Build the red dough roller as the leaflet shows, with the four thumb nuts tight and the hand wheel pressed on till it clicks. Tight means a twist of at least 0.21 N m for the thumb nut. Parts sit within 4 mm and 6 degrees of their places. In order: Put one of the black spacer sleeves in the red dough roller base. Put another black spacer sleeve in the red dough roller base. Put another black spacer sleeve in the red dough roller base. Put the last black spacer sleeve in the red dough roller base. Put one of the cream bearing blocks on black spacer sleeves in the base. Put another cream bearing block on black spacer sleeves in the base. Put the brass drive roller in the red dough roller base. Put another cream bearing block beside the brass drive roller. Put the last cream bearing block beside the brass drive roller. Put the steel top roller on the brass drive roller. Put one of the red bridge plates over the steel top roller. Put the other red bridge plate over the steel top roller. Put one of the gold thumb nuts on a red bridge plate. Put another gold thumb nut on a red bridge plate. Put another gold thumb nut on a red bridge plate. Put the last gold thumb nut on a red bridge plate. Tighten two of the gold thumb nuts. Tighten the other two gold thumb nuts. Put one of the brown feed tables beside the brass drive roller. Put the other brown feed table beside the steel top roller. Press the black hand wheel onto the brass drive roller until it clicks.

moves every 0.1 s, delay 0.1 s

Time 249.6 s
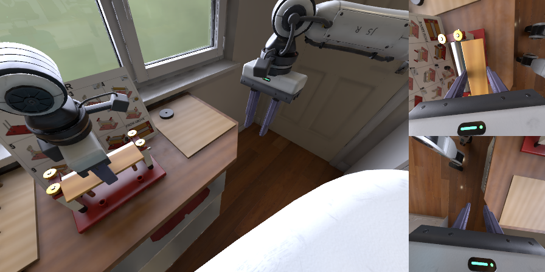C545 R536580334500600500432500573040e606523308 L437590304483597519565525428057e393511242 E470545

L497514502e499506502
hold
hold
hold
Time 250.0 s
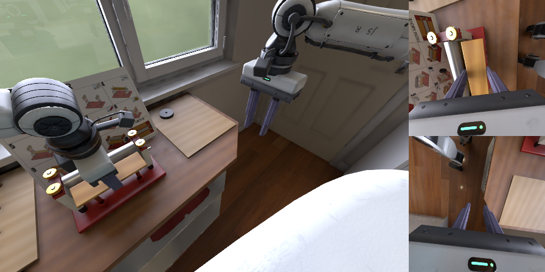C545 R536580334500600500432500573040e606523308 L436598305483597519565525428057e393514243 E470545

L500502499
L500504499
L500506499
L500508500499500499500
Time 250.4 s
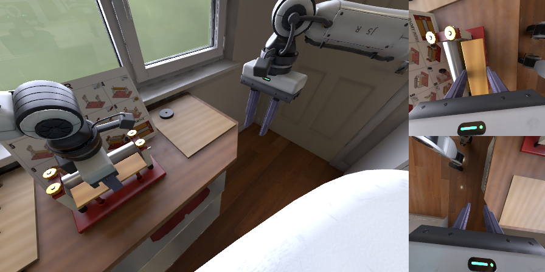C545 R536580334500600500432500573040e606523308 L436599304483597519565525428057e393515243 E470545

L499509501498500498500
L498509502497500497500
L497508503496500497500
L498508503496500497500
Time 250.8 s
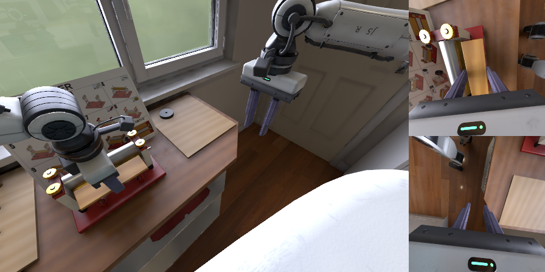C545 R536580334500600500432500573040e606523308 L435603305487598514566519427057e392519244 E470545

L498507502497500497500
L498505502498500497500
L499502501
hold
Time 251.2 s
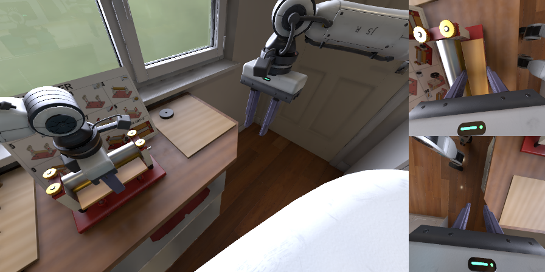C545 R536580334500600500432500573040e606523308 L434605306491599510567514427057e392521244 E470545

hold
L500500500499500500510
hold
L500500500500500500500
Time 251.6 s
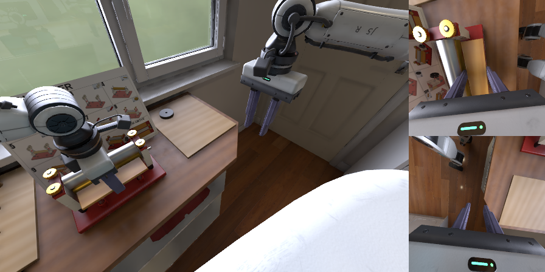C545 R536580334500600500432500573040e606523308 L434606306491599510567513427057e392521245 E470545

L500498500
L498495502
L499494502501500500493
L499492502
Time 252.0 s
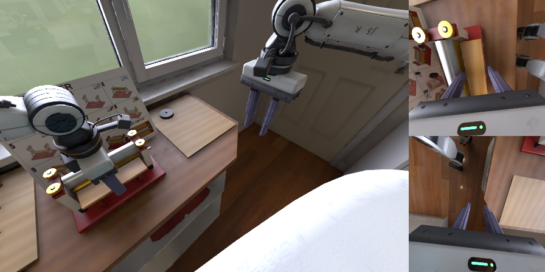C545 R536580334500600500432500573040e606523308 L435605305491599510566513426066e392521244 E470545

L499483501
L499474499500499501500
L491468489500498501500
L483469476499497499500e486483473
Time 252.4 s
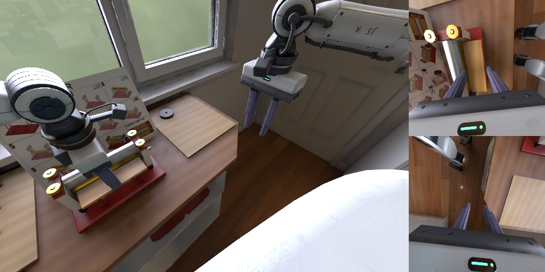C545 R536580333500600500432500573040e606523308 L433595303490599510567514427060e390516241 E470545

L474476466499493498500e479487462
L468484460498490498500e477495457
L465490457497489498500e477501454
L465493458497488497500e479505452
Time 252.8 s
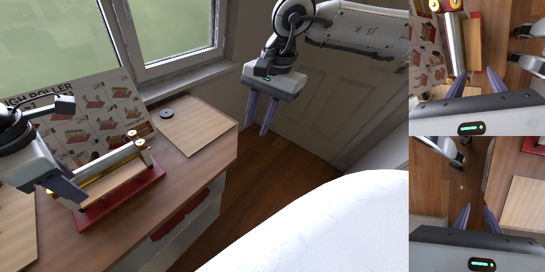C545 R536580334500600500432500573040e606523308 L420586287492599507577510436060e380513222 E470545

L464493458497488497500e483505450
L464493457497488497500
L465493457497488498500
L465494458497489498500
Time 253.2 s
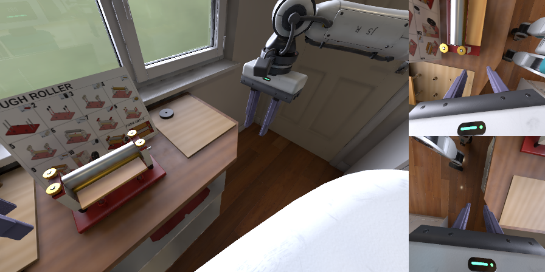C545 R536580334500600500432500573040e606523308 L407583271496600504586505449060e375516205 E470545

L465494460497489497500
L468494463498490498500
L474495469498493499500
L480496477
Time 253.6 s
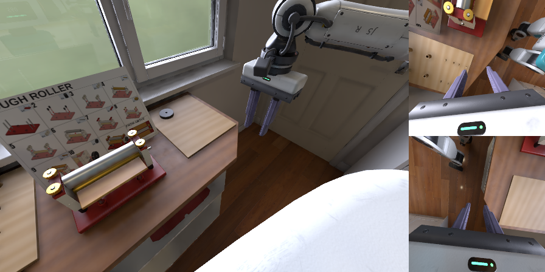C545 R536580334500600500432500573040e606523308 L392581253500600501593500464060e373525180 E470545

L488498488499499500500
hold
hold
hold
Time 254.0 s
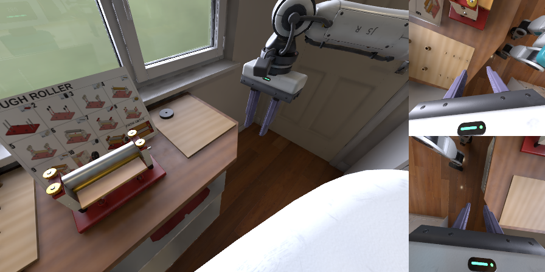C545 R536580334500600500432500573040e606523308 L389580249500600500594500465060e373527177 E470545

B500500498
B500500490
B500500479
R501500500 B500500467
